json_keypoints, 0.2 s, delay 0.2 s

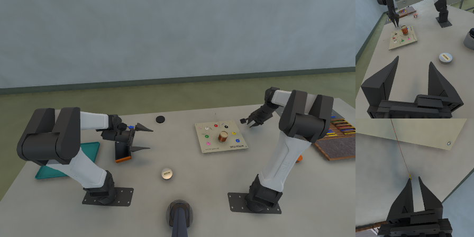R 463 -402 20, 27 -6 -96, 82 53 20, 20. L 265 146 129, 6 -94 -33, -90 9 -42, 75. Camera -81 3 645, 68 3 -73, 4 -100 0
{"right": {"points": [430.2, -394.6, 135.6, 446.6, -412.5, 16.4, 479.2, -391.5, 24.3]}, "left": {"points": [257.1, 259.1, 168.0, 221.7, 150.2, 108.5, 307.4, 141.9, 148.6]}}

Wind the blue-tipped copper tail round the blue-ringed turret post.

{"right": {"points": [425.7, -392.9, 144.9, 439.5, -409.9, 25.3, 472.2, -388.9, 32.6]}, "left": {"points": [257.1, 259.0, 168.0, 221.7, 150.1, 108.5, 307.4, 141.8, 148.6]}}
